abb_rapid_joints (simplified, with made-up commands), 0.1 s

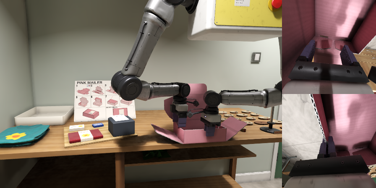R joints 0 17 -71 104 5 -88 -20, 154 -11 49, 0 0 -100, 100 3 0, 2. L joints 4 29 -60 112 17 -88 -26, 244 114 81, 2 0 -100, -100 -3 -2, 74. Torso joints 554. Base. Camera -626 418 366, 98 -11 -15, -11 -99 1
T_ROB_R: MoveAbsJ [-0.3,17.3,-71.0,104.3,5.0,-87.7,-20.1], v10, fine, tool0;
T_ROB_R: g_MoveTo 2.5;
T_ROB_L: MoveAbsJ [4.0,29.4,-59.7,112.0,17.0,-87.9,-26.3], v10, fine, tool0;
T_ROB_L: g_MoveTo 74.2;
Set_torso [553.6];
Set_base [0.0,0.0,0.0];

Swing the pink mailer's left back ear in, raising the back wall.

T_ROB_R: MoveAbsJ [-0.3,17.2,-70.9,104.3,5.1,-88.1,-19.9], v10, fine, tool0;
T_ROB_R: g_MoveTo 0.1;
T_ROB_L: MoveAbsJ [3.2,29.4,-60.2,111.1,17.1,-86.8,-26.6], v100, fine, tool0;
T_ROB_L: g_MoveTo 74.1;
Set_base [0.0,-0.1,0.0];
